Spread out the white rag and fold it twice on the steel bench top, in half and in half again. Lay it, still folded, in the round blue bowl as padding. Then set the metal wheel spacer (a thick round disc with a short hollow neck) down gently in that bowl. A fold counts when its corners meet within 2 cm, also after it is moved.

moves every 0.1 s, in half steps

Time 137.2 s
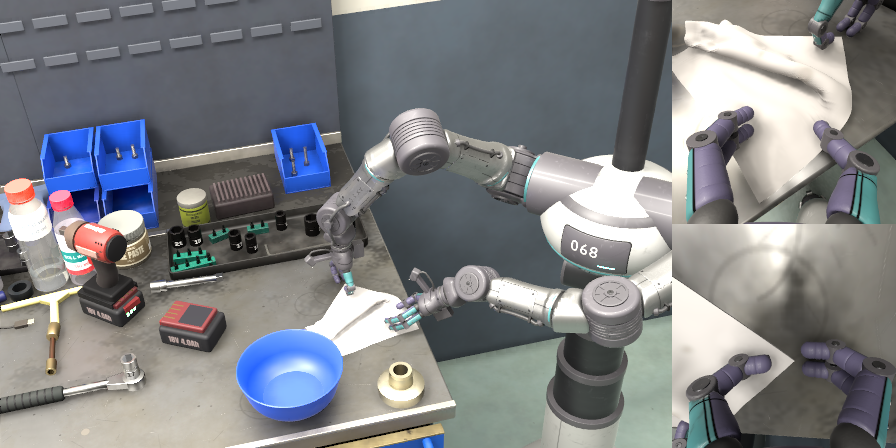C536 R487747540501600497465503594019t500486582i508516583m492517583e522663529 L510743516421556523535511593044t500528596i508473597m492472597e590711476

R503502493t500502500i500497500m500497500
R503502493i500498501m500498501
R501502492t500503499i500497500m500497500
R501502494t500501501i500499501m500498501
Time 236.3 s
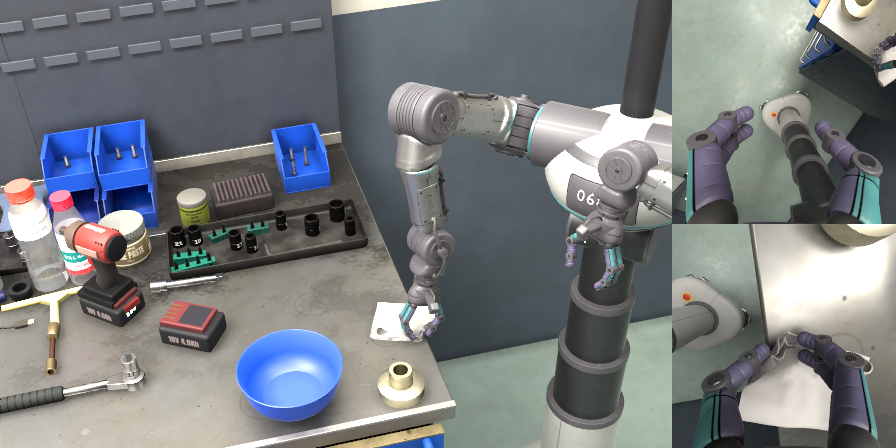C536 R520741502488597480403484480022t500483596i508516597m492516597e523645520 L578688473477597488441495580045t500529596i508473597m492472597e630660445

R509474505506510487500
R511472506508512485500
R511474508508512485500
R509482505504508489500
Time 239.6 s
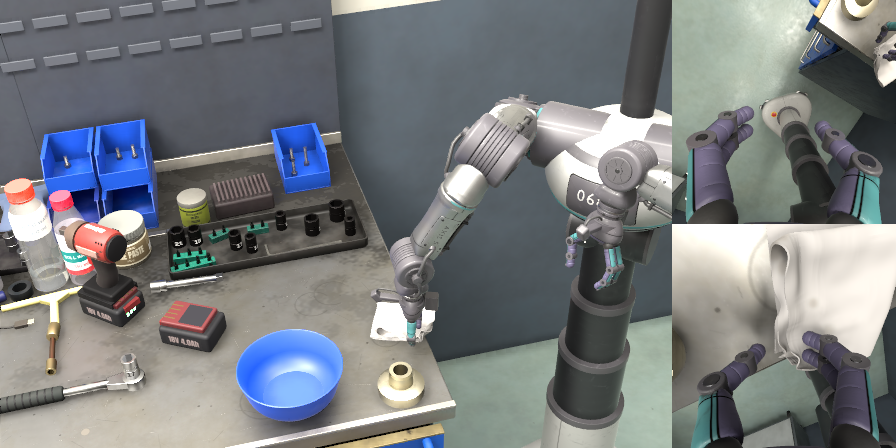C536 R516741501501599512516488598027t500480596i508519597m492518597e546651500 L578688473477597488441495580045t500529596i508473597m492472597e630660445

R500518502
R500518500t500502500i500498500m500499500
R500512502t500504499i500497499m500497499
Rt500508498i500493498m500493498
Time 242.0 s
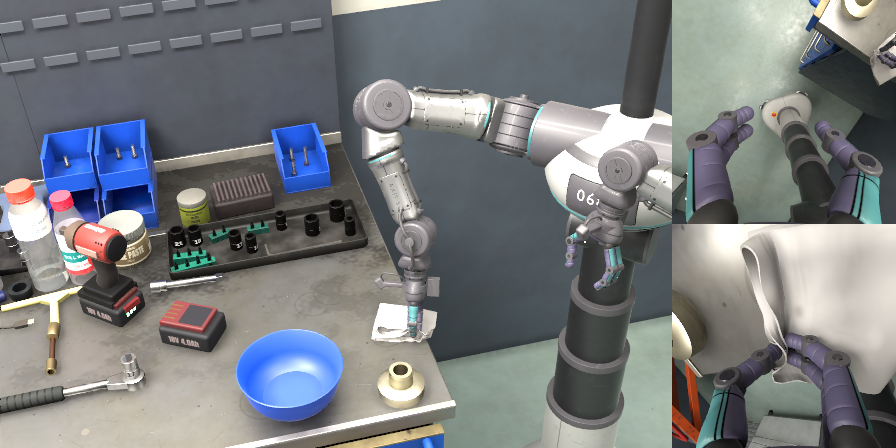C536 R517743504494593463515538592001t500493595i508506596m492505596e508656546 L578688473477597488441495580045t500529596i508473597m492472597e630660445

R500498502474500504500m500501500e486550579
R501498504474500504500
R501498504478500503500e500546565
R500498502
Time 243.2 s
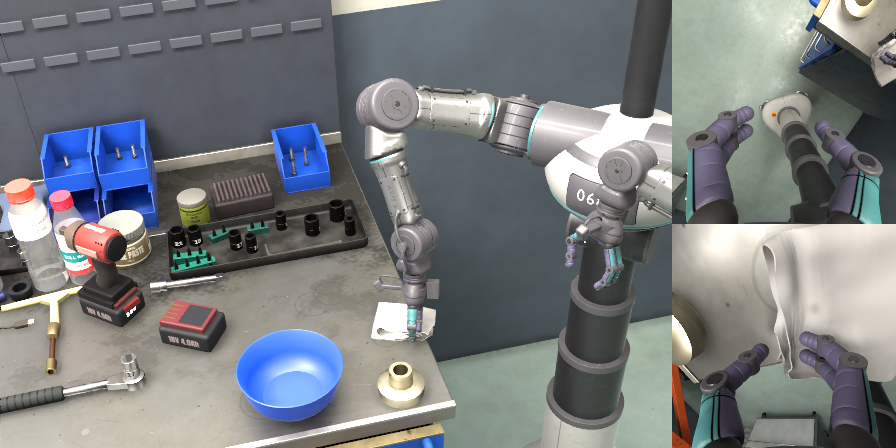C536 R517742502497597477515523596022t500483596i508517597m492516597e510652540 L578688473477597488441495580045t500529596i508473597m492472597e630660445

R499488494520500497500
R499478496
R496472501504502501500t500497500i500503500m500503500e507478509
R495472507512502500500e484494541
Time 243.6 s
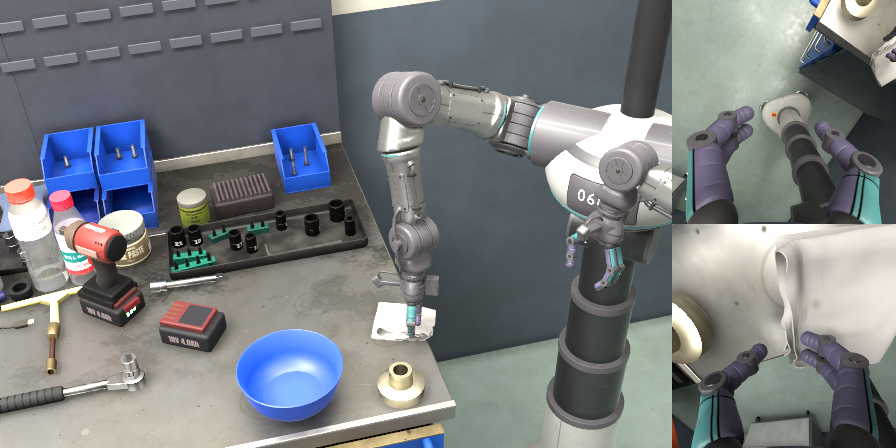C536 R516737502497599485516515598026t500481596i508518597m492518597e517644530 L578688473477597488441495580045t500529596i508473597m492472597e630660445

R496478511522500497500m500503500
R496488513529500493500
R498496512525500494500
hold
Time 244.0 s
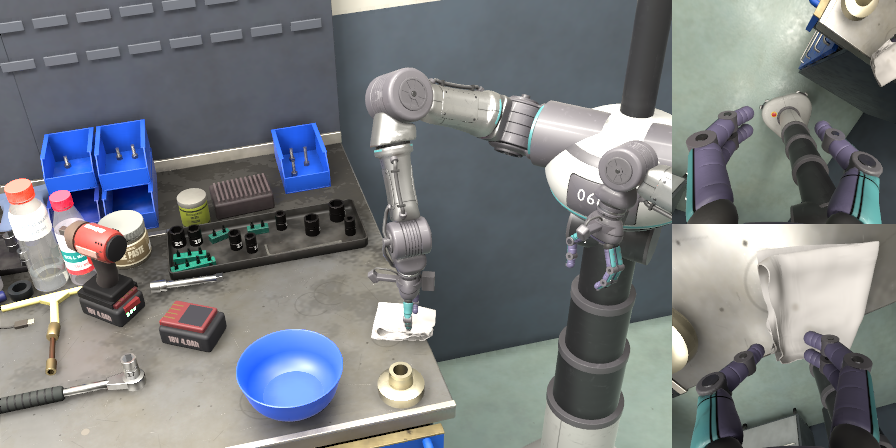C536 R515735505500600502516498599029t500480596i508520597m492520597e514646535 L578688473477597488441495580045t500529596i508473597m492472597e630660445

hold
hold
hold
R496504525497500505500t500503500i500497500m500497500
R493508548495500507500t500502500i500498500m500498500
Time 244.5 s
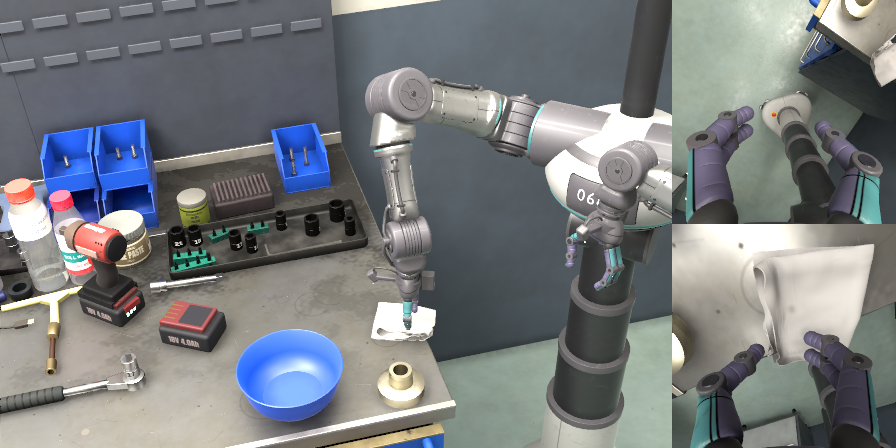C536 R515735505500600502516498599029t500480596i508520597m492520597e514645535 L578688473477597488441495580045t500529596i508473597m492472597e630660445

R493510558493498507500t500508498i500494499m500494499
R493512558493498507500t500502500i500498500m500498500e504486514
R493510558493500507500t500503500i500497500m500497500e491498536
R495510556493500507500t500509497i500493498m500493498e481508558
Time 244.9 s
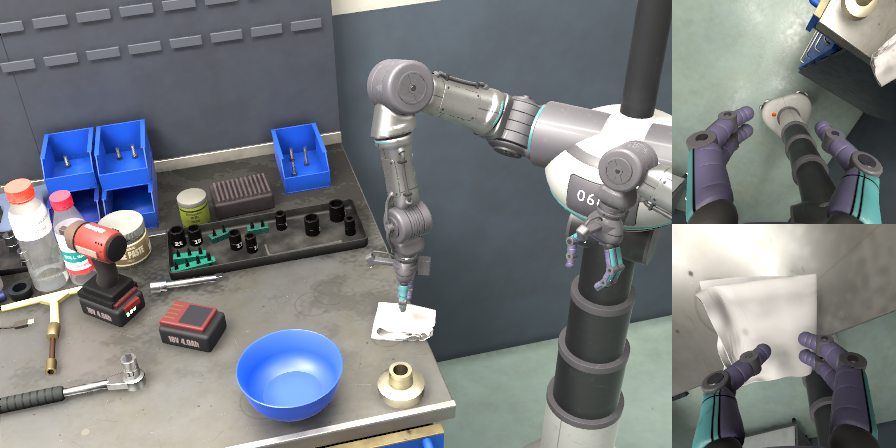C536 R513738519494600497515504599020t500485595i508516596m492516596e515643540 L578688473477597488441495580045t500529596i508473597m492472597e630660445

R497506535t500501500i500499500m500499500e485512545
R500502510t500497501i500501501m500501501e493506519
Re498502502
hold
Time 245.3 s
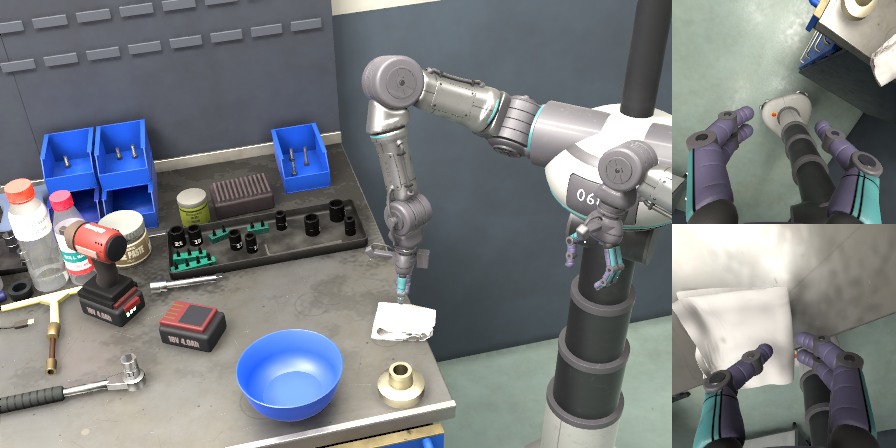C536 R513738523492600495515506599018t500485596i508514597m492514597e513644546 L578688473477597488441495580045t500529596i508473597m492472597e630660445

R500502500i500501500m500501500
R498510502
R499520504498500500500
R499524504
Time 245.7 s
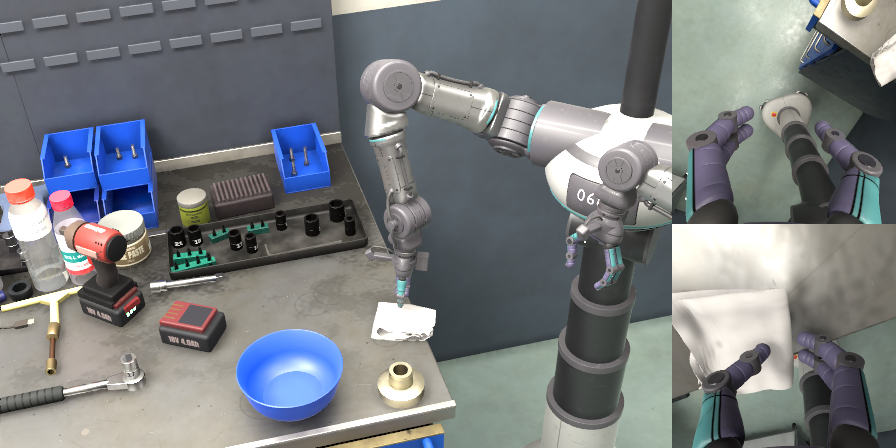C536 R513741524492600494515507599020t500484596i508515597m492515597e511647547 L578688473477597488441495580045t500529596i508473597m492472597e630660445

R497522505t500502500i500498500m500498500
R498514500t500503499i500497499m500497499
R499506496t500508497i500493498m500493498
R499504494t500513495i500490497m500490497
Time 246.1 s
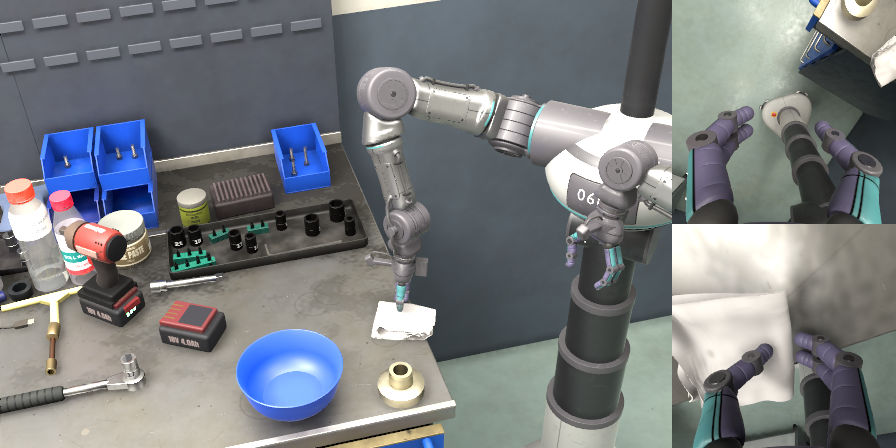C536 R513744524492599494515507599014t500487595i508512596m492512595e510650547 L578688473477597488441495580045t500529596i508473597m492472597e630660445

R499502494502500500500
R499500496512500498500t500512495i500490496m500490497
R499500496520500497500t500509496i500491497m500491497
R501498494524500496500
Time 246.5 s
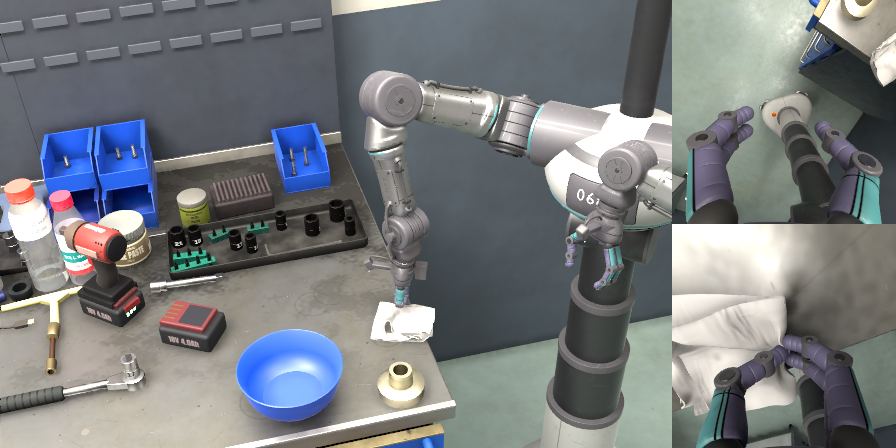C536 R512744523493600502515499599000t500498592i508504594m492505594e512648538 L578688473477597488441495580045t500529596i508473597m492472597e630660445

R499498494526500498500t500508496i500493497m500492497
R499498492524500498500i500493497
R501500494524502496500m500491497
R502500498515502496500t500509496i500492497
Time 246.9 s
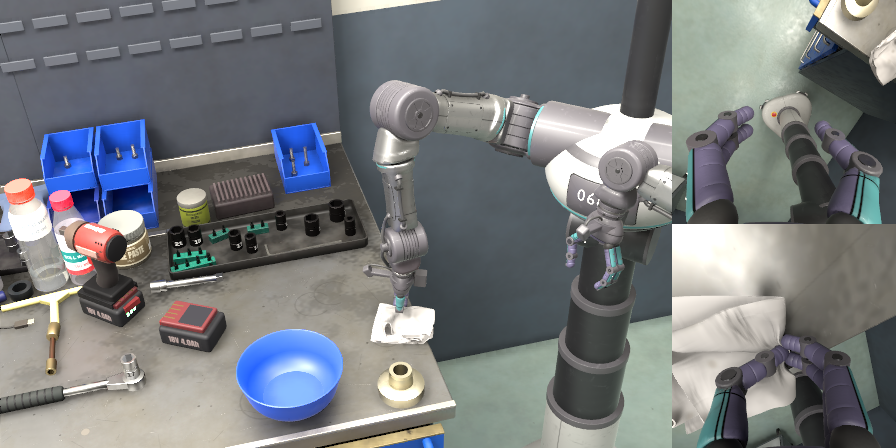C536 R512744522495598520515481597000t500498592i508504594m492505595e516648528 L578688473477597488441495580045t500529596i508473597m492472597e630660445

Rm500491496
hold
Rt500510494i500491495m500490495
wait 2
Ri500491496
R500498500498500500500t500509495i500492496m500491496
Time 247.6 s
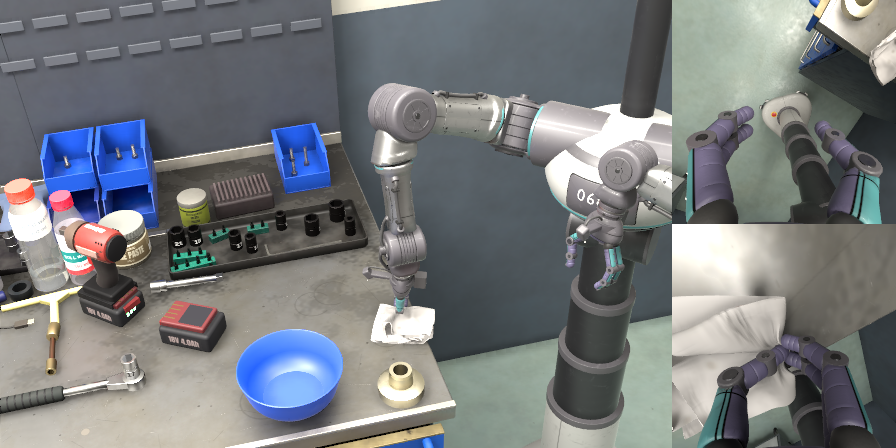C536 R512744522496597522515479596000t500498593i508503595m492505595e515649529 L578688473477597488441495580045t500529596i508473597m492472597e630660445

R500496500492500501500t500501499i500499499m500498499
R500496500488500502500t500491502i500508501m500507501
R500496502488500502500t500486503i500512502m500511501
R500496500488500502500t500486503i500512502m500511501
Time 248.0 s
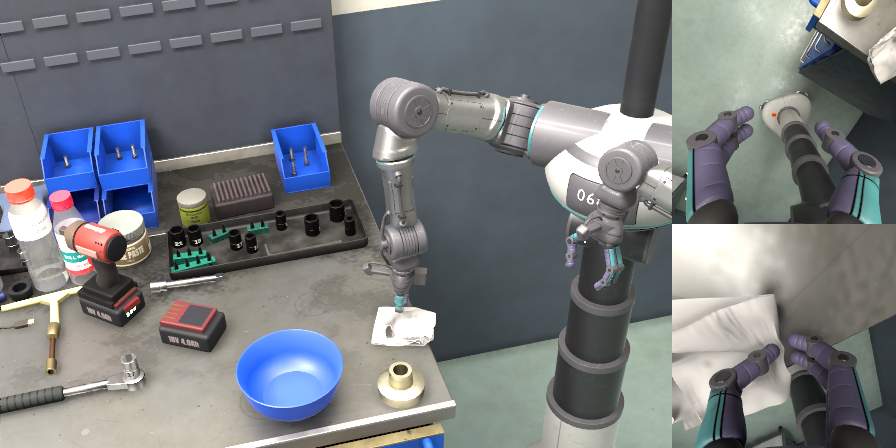C536 R512743522495599514515486598011t500489595i508511596m492512596e516647529 L578688473477597488441495580045t500529596i508473597m492472597e630660445

R500494500486500502500t500492502i500507501m500506501
R500494500486500502500t500495501
R500496500488500502500t500498500
R500494498488500502500t500497500i500503500m500503500e516490483
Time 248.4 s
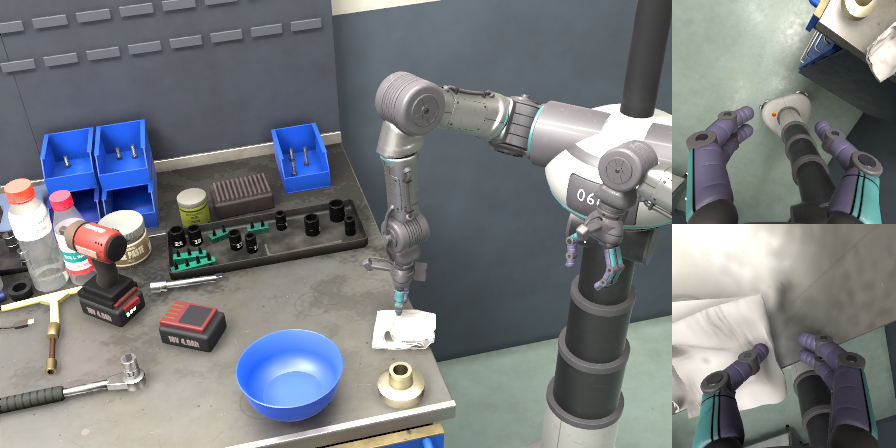C536 R512742521494600506516495599022t500483596i508516597m492516597e518645527 L578688473477597488441495580045t500529596i508473597m492472597e630660445

R499486494494498499500t500498500
R499478492499500494500t500499500i500502500m500502500e565486427
R498474488501500494500e563492435
R500474490501500492500e550494456
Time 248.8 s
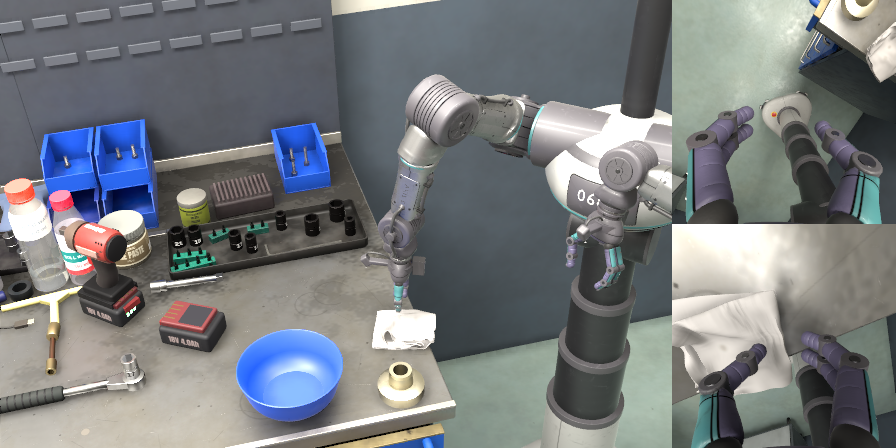C536 R512737519497600504515497599025t500481596i508518597m492518597e529642515 L578688473477597488441495580045t500529596i508473597m492472597e630660445

R498476490499500492500e538496472
R499482492
R499490496500500498500
hold
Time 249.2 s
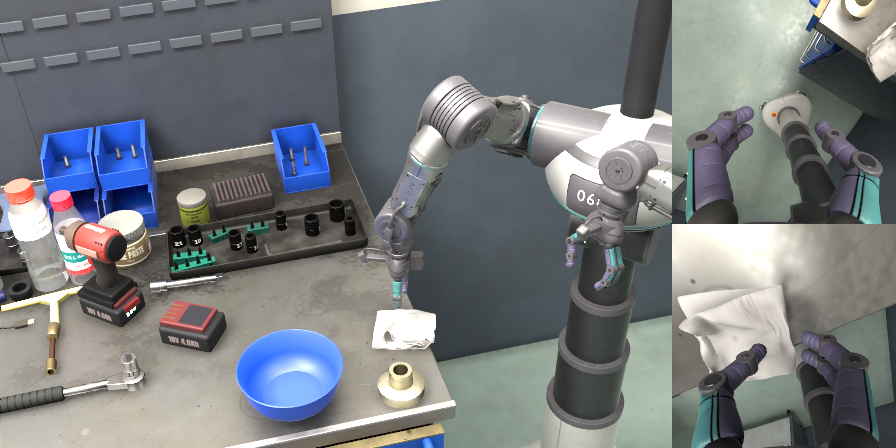C536 R512734518500600503515497599025t500481596i508518597m492518597e535641511 L578688473477597488441495580045t500529596i508473597m492472597e630660445

hold
R499500492500516500500t500499500i500501500m500501500
R495500483502532500500t500495500i500505500m500505500
R495500479502540500500
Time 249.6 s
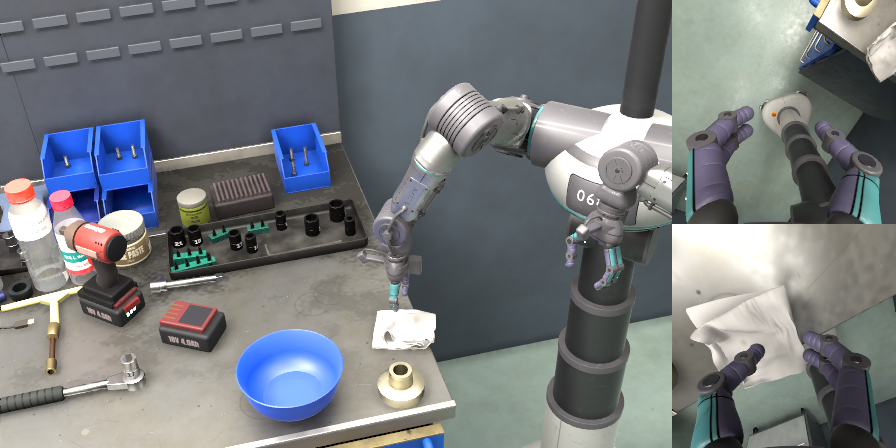C536 R511734516501600504526496596028t500480596i508519597m492519597e537643508 L578688473477597488441495580045t500529596i508473597m492472597e630660445

R495500479502540500500
R495502479500538498500
R495502481500538498500
R495500481502540500500
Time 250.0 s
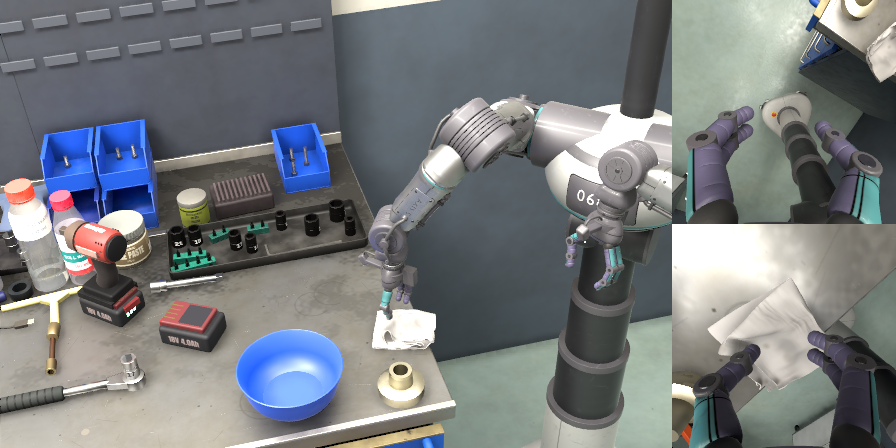C536 R510735511503600504556495582035t500476596i508523597m492522597e541647504 L578688473477597488441495580045t500529596i508473597m492472597e630660445

R495500479502540500500
R495500479500538500500
R495502481500538498500
R495502481502538498500e496506499
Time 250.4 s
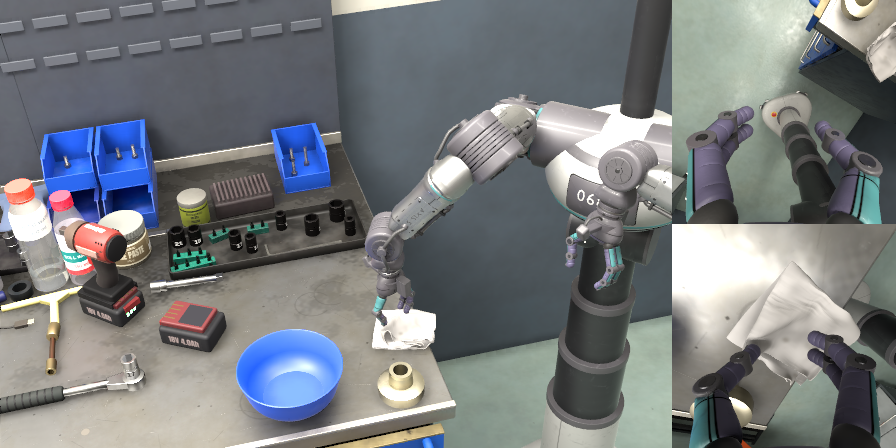C536 R508735507505600504578494563035t500476596i508523597m492523597e543651501 L578688473477597488441495580045t500529596i508473597m492472597e630660445

R495502479502538500500e496506499
R495502479500540500500
R495508481500538500500
R496520485502530498500
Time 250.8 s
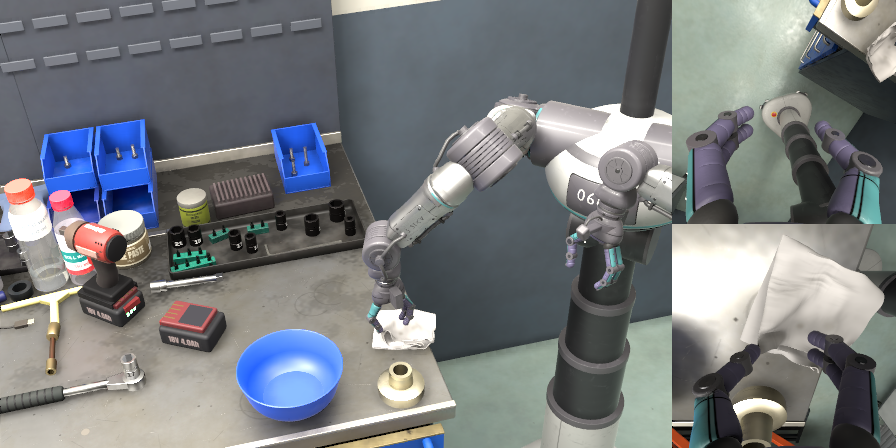C536 R507737502506600503592493539035t500476596i508523597m492523597e543653500 L578688473477597488441495580045t500529596i508473597m492472597e630660445

R496528490502520498500
R499534496500510500500
R500534498
R500520500
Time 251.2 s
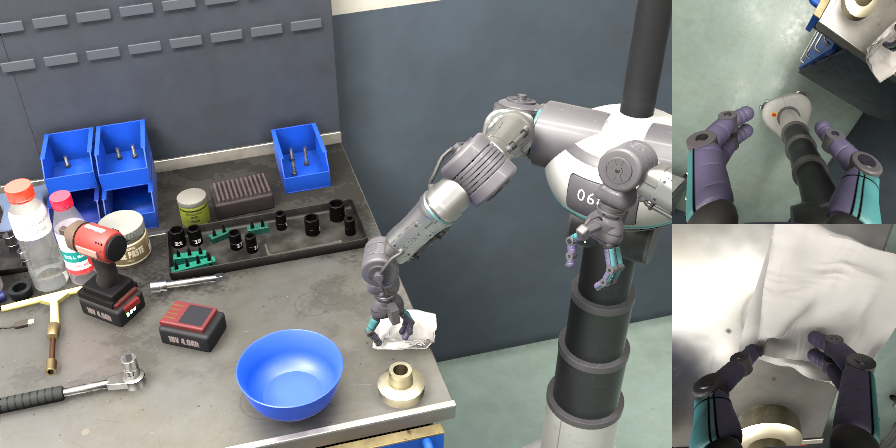C536 R507743501507600503594493533034t500477596i508523597m492523597e541659499 L578688473477597488441495580045t500529596i508473597m492472597e630660445

hold
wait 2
R500504500t500500501i500499500m500499500
R500504500502500498500t500505499i500496499m500496499
R498504500501500496500t500511498i500490498m500490498
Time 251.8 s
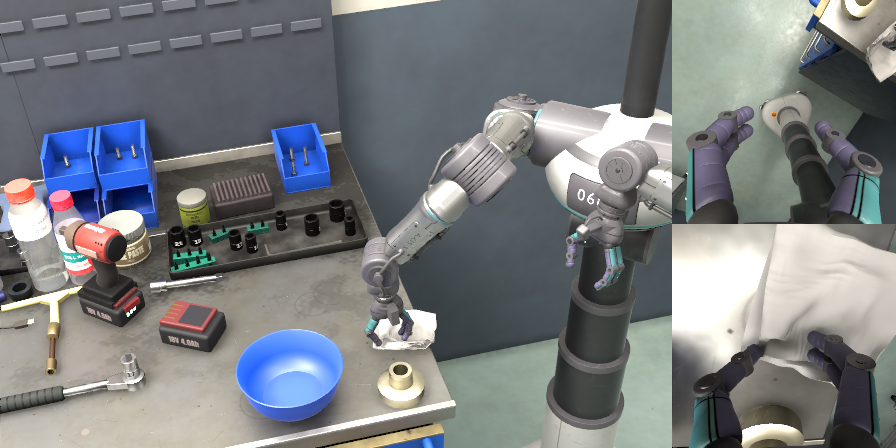C536 R507743501506600503594493532033t500478596i508522597m492522597e541659499 L578688473477597488441495580045t500529596i508473597m492472597e630660445

R498504500t500517495i500486497m500486497
R498504500501500496500t500516495i500486497m500486497
R496502499i500490497m500489497
Rt500504500i500495499m500494499
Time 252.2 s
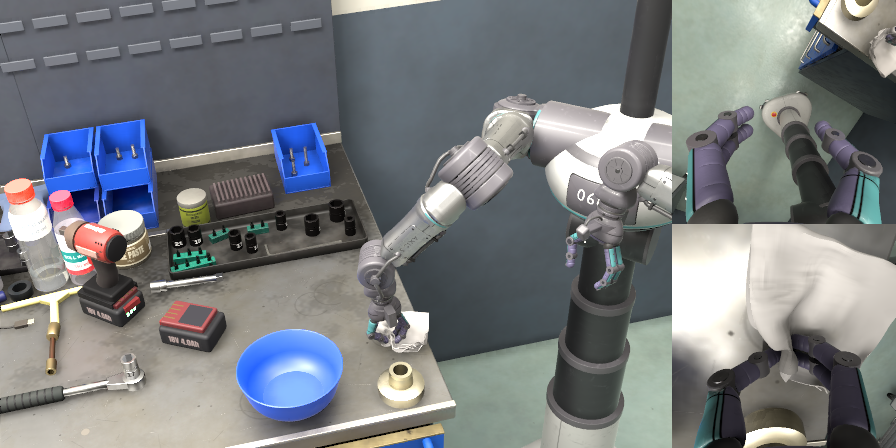C536 R506744501509600504594490532004t500494591i508509594m492510594e540660499 L578688473477597488441495580045t500529596i508473597m492472597e630660445

R496500499500500498500t500501501i500498500m500497500
Rt500499502i500500501m500499501
R496500501502500498500t500494503i500503502m500503502
Rt500492503i500506502m500505502
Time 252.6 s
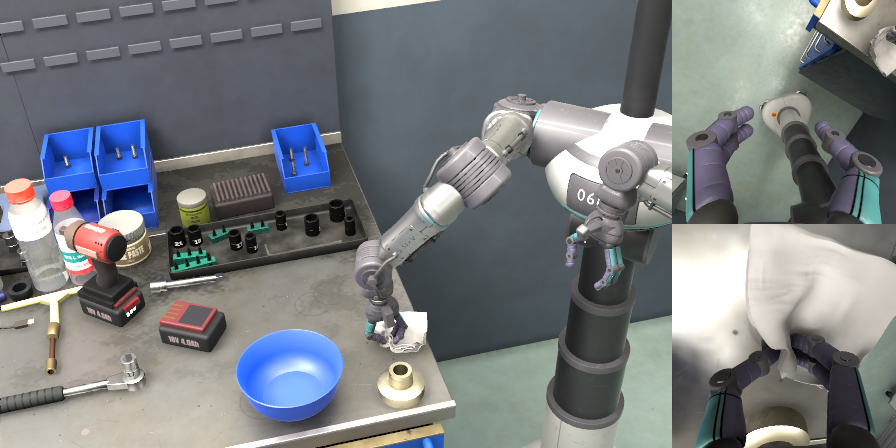C536 R505744501511599504594489532007t500492594i508510595m492510596e539661500 L578688473477597488441495580045t500529596i508473597m492472597e630660445

R500502500t500491503i500506502
Rt500491503i500505501m500505501
Rt500491503i500504501
Rt500491502m500503500
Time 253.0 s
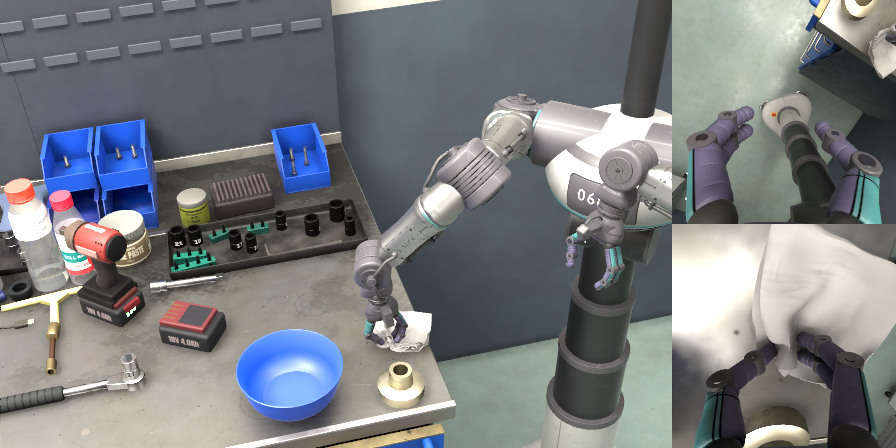C536 R505743501511599504594488532015t500489595i508515597m492515597e539661500 L578688473477597488441495580045t500529596i508473597m492472597e630660445

Rt500490502i500501500m500502500
Rt500490503i500499500
Rt500490503m500499500
Rt500488503i500501500m500501500
R496506499498500502500t500487503
